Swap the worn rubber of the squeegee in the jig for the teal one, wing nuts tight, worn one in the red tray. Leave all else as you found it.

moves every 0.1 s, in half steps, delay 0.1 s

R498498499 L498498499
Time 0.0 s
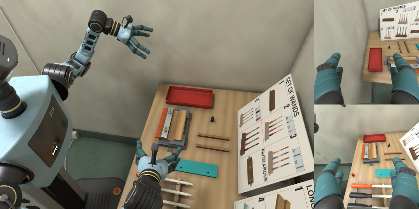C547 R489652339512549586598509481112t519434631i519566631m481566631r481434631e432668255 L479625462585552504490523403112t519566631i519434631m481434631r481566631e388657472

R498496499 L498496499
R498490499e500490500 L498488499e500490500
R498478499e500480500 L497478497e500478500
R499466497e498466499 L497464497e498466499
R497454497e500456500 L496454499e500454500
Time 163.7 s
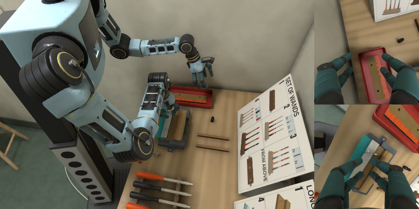C547 R498687407520596519588474540020t518481631i519518631m481518631r481483631e471626318 L547678454544589490455512411066t519541631i519459631m481459631r481541631e447632469

R458500378498428473500i500501500m500501500r500499500
R461500381482428486500
R465502383465428501500t500501500e522432423
R466508385454428514500
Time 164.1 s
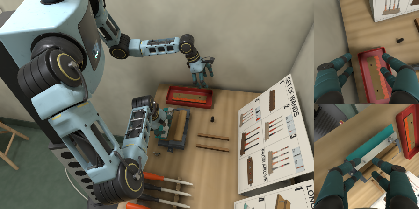C547 R492687390525593528562462568023t518480631i519519631m481520631r481480631e468619300 L547678454544589490455512411066t519541631i519459631m481459631r481541631e447632469

R475534402447432526500
R480560425449440531500
R490568455464458526500
R494558478
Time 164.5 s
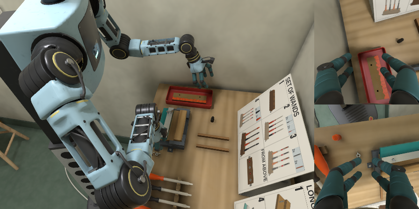C547 R486693371505600506528493596022t518481631i519519631m481520631r481481631e475613298 L547678454544589490455512411066t519541631i519459631m481459631r481541631e447632469

R497536492
R496520499
hold
hold
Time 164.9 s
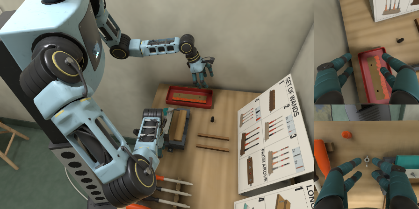C547 R486699369500600501523499597022t518481631i519519631m481520631r481481631e476614300 L547678454544589490455512411066t519541631i519459631m481459631r481541631e447632469

hold
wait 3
R499500502
hold
hold
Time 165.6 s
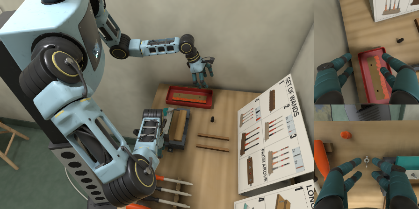C547 R486700370500600501523499597022t518481631i519519631m481520631r481481631e476614300 L547678454544589490455512411066t519541631i519459631m481459631r481541631e447632469

hold
hold
R490510503498504499500t500502499i500497499m500497499r500503499
R483522504498508499500t500505499i500492498m500492498r500508498
R483530504498508499500t500501500i500498500m500498500r500502500
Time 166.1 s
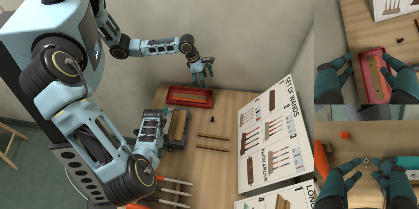C547 R485701370500600500525500597018t518483631i519517630m481517631r481483631e475615301 L547678454544589490455512411066t519541631i519459631m481459631r481541631e447632469

R488528502500506500500t500504499i500495498m500494498r500506498
R494520500t500501500i500500501m500499500r500501500
Rt500504499i500495499m500494499r500505499
Rt500500501i500500501m500500501r500500501
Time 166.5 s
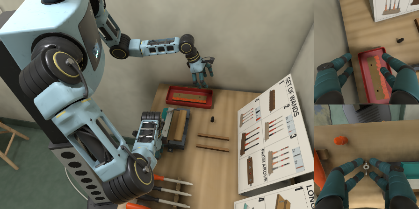C547 R484705370500600500527500596012t518486630i519514630m481513630r481487630e474617302 L547678454544589490455512411066t519541631i519459631m481459631r481541631e447632469

Rt500503499i500495498m500495498r500505498
Rt500503501i500498501m500498501r500502501
hold
Rt500503501i500499502m500499502r500501502
Rt500504500i500497501m500497501r500503501
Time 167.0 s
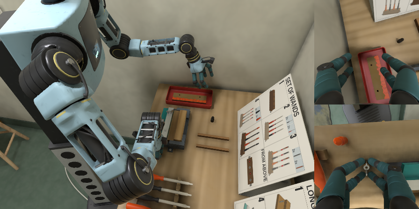C547 R484705370500600500527500596005t518489631i519511630m481510630r481490630e474617302 L547678454544589490455512411066t519541631i519459631m481459631r481541631e447632469

Rt500505500i500496500m500496500r500504500
Rt500505500i500495500m500495500r500505500
Rt500501500i500497499m500497499r500503499
Rt500503497i500492496m500493496r500507496
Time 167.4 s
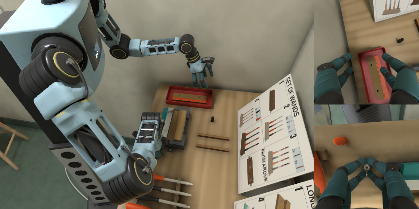C547 R484705370500600500527500596000t518493631i519509632m481508632r481491631e474617302 L547678454544589490455512411066t519541631i519459631m481459631r481541631e447632469

Rt500506496i500488494m500488494r500512494
hold
R499498502i500491495m500489495r500510495
R497488501i500491496
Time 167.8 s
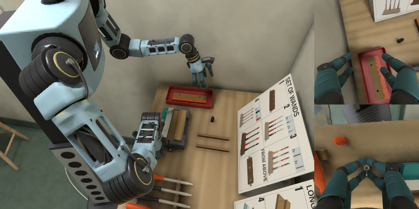C547 R484705370500600500527500596000t519493630i519506630m481507631r481492631e474617302 L547678454544589490455512411066t519541631i519459631m481459631r481541631e447632469

R497478501
R498478499
hold
hold
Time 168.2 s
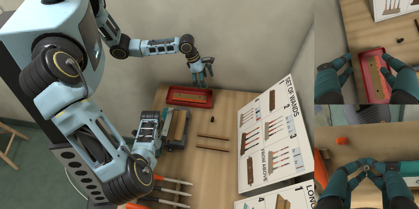C547 R484703370500600500527500596000t519493630i519507630m481507631r481492630e474616301 L547678454544589490455512411066t519541631i519459631m481459631r481541631e447632469

hold
hold
R498486499507478492500
R498470499514454482500
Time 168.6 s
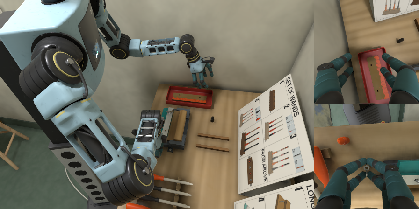C547 R484702370501600501525499597000t519493630i519507630m481507631r481492630e474616301 L547678454544589490455512411066t519541631i519459631m481459631r481541631e447632469

R498452499518422471500
R496440505519402462500e505450450
R500440517514392458500e512454464
R504446534506388457500e523464485
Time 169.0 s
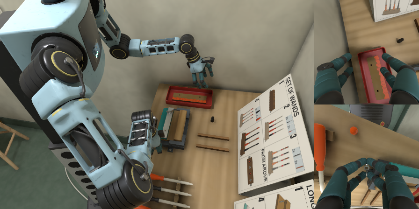C547 R484693371516597516474489596000t519493630i519507630m481507631r481492630e475609293 L547678454544589490455512411066t519541631i519459631m481459631r481541631e447632469

R509462549496388462500e540480518
R512476561485388468500
R516490567475390477500
R519496570467390487500
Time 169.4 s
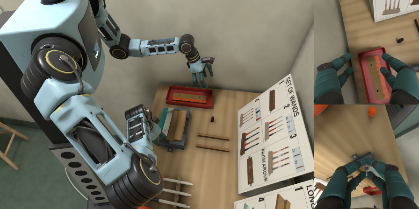C547 R486688381522595523420504560000t519493630i519507630m481507631r481492630e483606299 L547678454544589490455512411066t519541631i519459631m481459631r481541631e447632469

R519496572460388497500
R519496572457386506500
R519496572457390515500
R519496570461402521500
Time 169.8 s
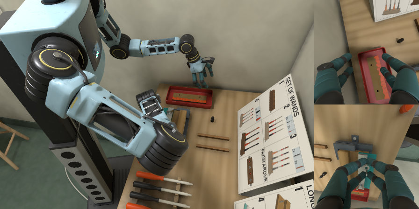C547 R489688391512598513401511505000t519493630i519507630m481507631r481492630e494603313 L547678454544589490455512411066t519541631i519459631m481459631r481541631e447632469

R516494558474432518500
R509494542
R504496523
hold
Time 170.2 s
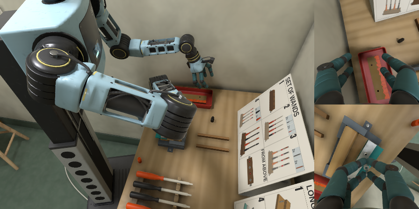C547 R492688401500600500406500467000t519493630i519507630m481507631r481492630e501598333 L547678454544589490455512411066t519541631i519459631m481459631r481541631e447632469

R499500502500500500500
hold
hold
hold
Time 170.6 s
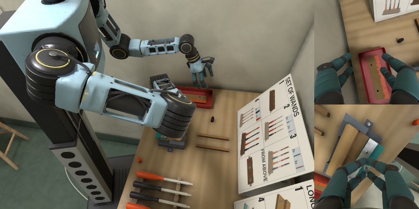C547 R492688401500600500406500467000t519493630i519507630m481507631r481492630e501599333 L547678454544589490455512411066t519541631i519459631m481459631r481541631e447632469

hold
hold
hold
hold
R499498497
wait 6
R504504480
R508508462500498500500
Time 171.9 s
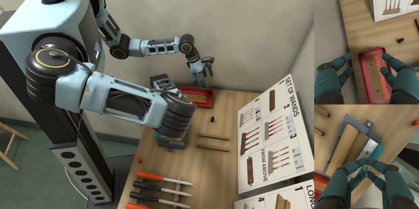C547 R492688401500600500406500467000t519493630i519507630m481507631r481492630e501598333 L547678454544589490455512411066t519541631i519459631m481459631r481541631e447632469

R512512453
R510512459
R506508474
R503504488498500499500
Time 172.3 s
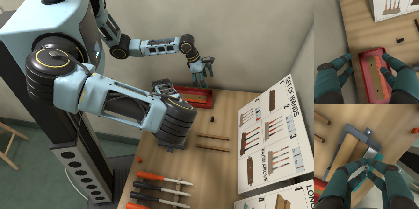C547 R494690394500600500406500466000t519493630i519507630m481507631r481492630e501598327 L547678454544589490455512411066t519541631i519459631m481459631r481541631e447632469

hold
hold
hold
hold
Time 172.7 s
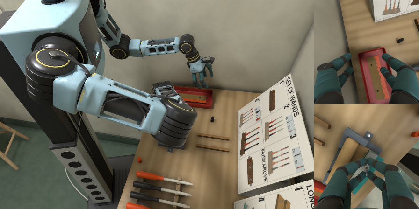C547 R494690393500600499406500466000t519493630i519507630m481507631r481492630e501598327 L547678454544589490455512411066t519541631i519459631m481459631r481541631e447632469

hold
R498500499
R498502499
R498506499502500501500
R498510499t500505498i500492496m500488494
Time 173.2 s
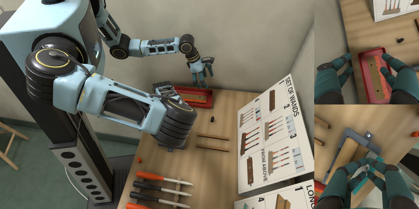C547 R494691393500600500406500466000t519493630i519507630m481507631r481492630e501598327 L547678454544589490455512411066t519541631i519459631m481459631r481541631e447632469

R499512497
R498512499
R498508499
hold
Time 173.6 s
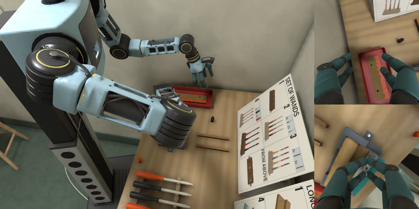C547 R495693393500600500406500466000t519493630i519507630m481507630r481492630e500599327 L547678454544589490455512411066t519541631i519459631m481459631r481541631e447632469

hold
R498500499501550498500t500506498i500491496r500512495
R496502499500600500500m500488494
R496500499500638500500m500487494
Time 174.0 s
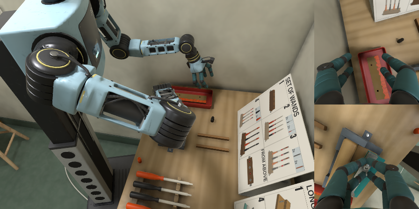C547 R494693393500600500401500488000t519493630i519507630m481507631r481493630e499601326 L547678454544589490455512411066t519541631i519459631m481459631r481541631e447632469

R496500499500652500500t500506497e474536483
R496502500500654500500r500512494
R496502500500656500500
R497502501500654500500
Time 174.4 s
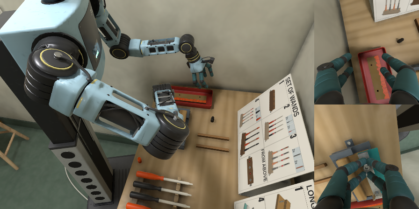C547 R494693393500600500420500560000t519494630i519506630m481507631r481493630e496606324 L547678454544589490455512411066t519541631i519459631m481459631r481541631e447632469

R497500501500654500500
R497500501500654500500
R499502502500656500500e464538492
R499502502500656500500
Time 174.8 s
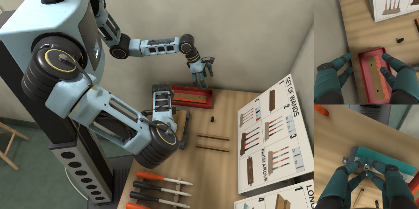C547 R494693394500600500509500600000t519494630i519506630m481507631r481493630e488614321 L547678454544589490455512411066t519541631i519459631m481459631r481541631e447632469

R499500502500654500500
R500500500500654500500
R500500500500654500500
R501502498501654498500e454534501
